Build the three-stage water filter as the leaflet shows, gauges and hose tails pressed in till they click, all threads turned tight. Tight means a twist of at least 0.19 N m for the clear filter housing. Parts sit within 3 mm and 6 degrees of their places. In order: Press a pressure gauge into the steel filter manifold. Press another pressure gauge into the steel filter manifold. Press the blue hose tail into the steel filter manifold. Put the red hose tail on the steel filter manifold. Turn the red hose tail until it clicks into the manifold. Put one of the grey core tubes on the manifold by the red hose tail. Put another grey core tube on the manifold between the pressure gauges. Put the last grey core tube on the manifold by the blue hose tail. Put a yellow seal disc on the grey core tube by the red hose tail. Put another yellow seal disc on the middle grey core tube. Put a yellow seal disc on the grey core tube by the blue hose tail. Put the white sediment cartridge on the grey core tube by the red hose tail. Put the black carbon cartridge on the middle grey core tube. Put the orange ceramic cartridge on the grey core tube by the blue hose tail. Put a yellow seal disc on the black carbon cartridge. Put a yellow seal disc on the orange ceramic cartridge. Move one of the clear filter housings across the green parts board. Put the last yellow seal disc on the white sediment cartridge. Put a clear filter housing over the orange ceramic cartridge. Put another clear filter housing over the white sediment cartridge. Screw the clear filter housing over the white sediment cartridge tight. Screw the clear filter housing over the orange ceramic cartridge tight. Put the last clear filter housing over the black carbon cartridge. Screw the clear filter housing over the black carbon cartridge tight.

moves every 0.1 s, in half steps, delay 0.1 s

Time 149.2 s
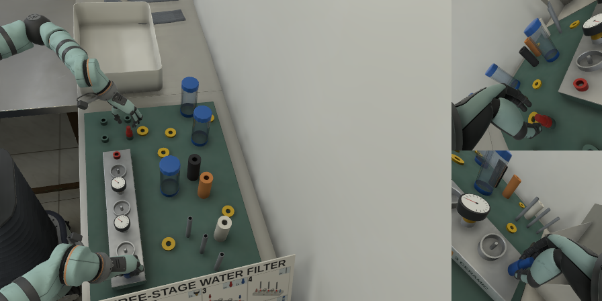C553 R472726314501600500596499527013t511524604i518551605m504548605e399662256 L454723429500600500401500513033t513483604i518438605m503437605e380686486

Rt501499500i502501500m500501500 L500540500t500498500i500503500m500503500
R496496501t501499500i501502500m500503500 L496534499t500496500i500505500m500505500
R496492501i500503500m500503500 L496524499
R496474501t501496499i500506500m500509500 L496512501t500496500i500505500m500505500
R498452502t501498499i500504500m500507500 Lt500497500i500505500m500505500
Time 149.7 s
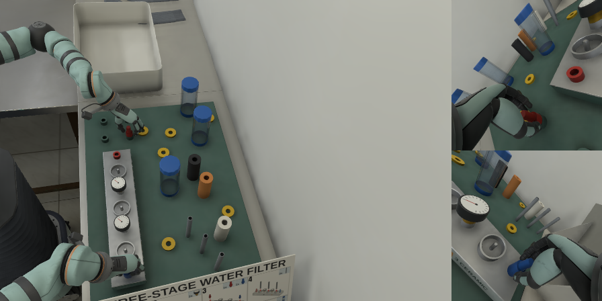C553 R472726315500600500596500527018t511520604i518553605m504550604e399662256 L455733429500600500401500513027t513480604i518442605m504441605e380692486

R507432503500504500500t501499500i500503500m500506501 Lt500497500i500505500m500505500
R519422503500510500500t501501501 Lt500497500i500505500m500505500
R546430508500520500500t500502501i500501501 Lt500496500i500505500m500505500
R571444512500528500500 Lt500501500i500505500m500501500
R582454515500532500500t500501500e578504543 L500496502t500499500i500501500m500501500
